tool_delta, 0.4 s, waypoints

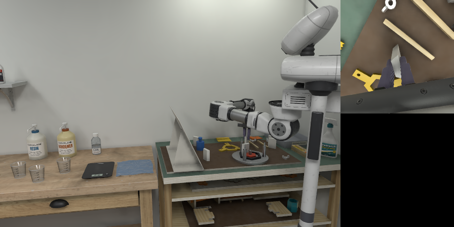R 485 523 1667, -1 100 0, 84 0 -55, 14. Base. Camera 1416, -1 21 98, 100 3 0

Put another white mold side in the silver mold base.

R390570418500500471497 B500500500
